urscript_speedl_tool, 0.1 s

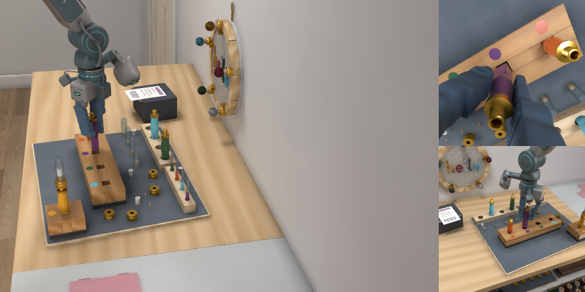R -290 702 1266, 1 100 1, 44 -1 90, 22. Base. Camera 822, 2 51 86, 100 -4 0

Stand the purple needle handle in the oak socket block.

speedl(in_tool([0.001, -0.002, 0.044, 0.00, 0.00, 0.00]), a=5)
rq_move(254)
set_base([0.000, 0.000, 0.00])
